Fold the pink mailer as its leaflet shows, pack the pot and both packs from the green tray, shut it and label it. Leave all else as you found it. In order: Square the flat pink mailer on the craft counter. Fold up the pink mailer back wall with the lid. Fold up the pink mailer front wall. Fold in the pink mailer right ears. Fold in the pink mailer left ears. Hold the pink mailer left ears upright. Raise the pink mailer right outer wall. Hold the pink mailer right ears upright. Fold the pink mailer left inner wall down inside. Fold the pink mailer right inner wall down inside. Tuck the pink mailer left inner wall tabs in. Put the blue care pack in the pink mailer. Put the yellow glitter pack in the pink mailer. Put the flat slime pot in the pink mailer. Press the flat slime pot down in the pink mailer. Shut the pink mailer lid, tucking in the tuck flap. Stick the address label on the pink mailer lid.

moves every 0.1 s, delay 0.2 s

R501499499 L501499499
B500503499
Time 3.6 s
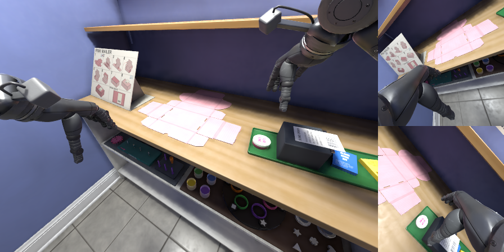C538 R553546335500600500522500598096t515488623i521606624m504606625r487607622l472604602e598540267 L433559312500600500478500402096t515512623i521394624m504394625r487393622l472396602e364551264 E513525

B500510495
B499519489
B499529484
B499538479
B499546475
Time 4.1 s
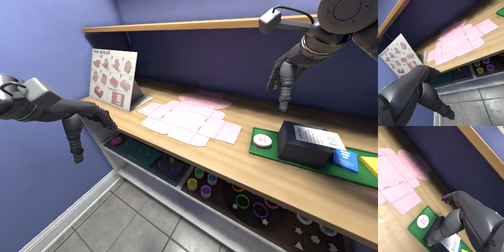C538 R552546335500600500522500598096t515488623i521606624m504606625r487607622l472604602e596540267 L433559312500600500478500402096t515512623i521394624m504394625r487393622l472396602e363551264 E513525

B499553471
B499556469
B499561467
B499563466
B499564465
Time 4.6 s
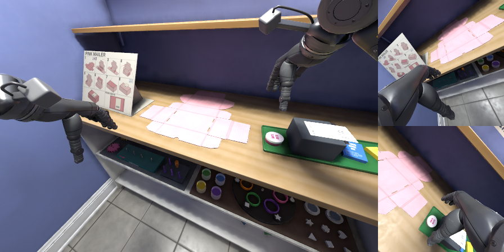C538 R553546335500600500522500598096t515488623i521606624m504606625r487607622l472604602e597540267 L433559312500600500478500402096t515512623i521394624m504394625r487393622l472396602e364551264 E513525

B499562466
B499559468
B499556469
B499551471
B499544476
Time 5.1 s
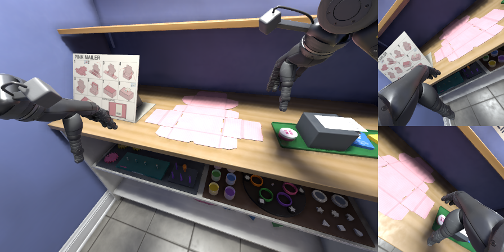C538 R553546335500600500522500598096t515488623i521606624m504606625r487607622l472604602e598540267 L434559312500600500478500402096t515512623i521394624m504394625r487393622l472396602e365551265 E513525

B499537480
B499528485
L502498498 B499518490
B499508495
hold
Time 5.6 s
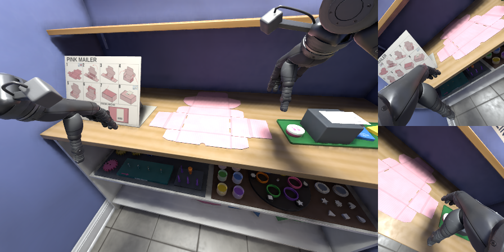C538 R553546335500600500522500598096t515488623i521606624m504606625r487607622l472604602e599540267 L434559312500600500478500402096t515512623i521394624m504394625r487393622l472396602e366550265 E513525

hold
hold
hold
hold
hold
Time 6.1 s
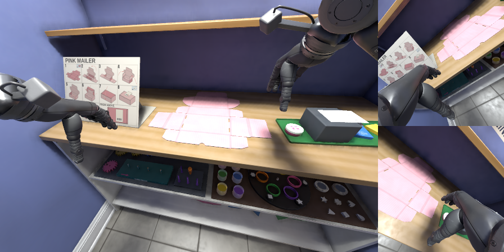C538 R553546335500600500522500598096t515488623i521606624m504606625r487607622l472604602e597540267 L433559312500600500478500402096t515512623i521394624m504394625r487393622l472396602e364551264 E513525

hold
hold
R501494498e501491496 L501494498e501500502
R500484496501500500500e501477490 L500485497501500500500e503496505
R500474496e499467487 L500476497e505492507
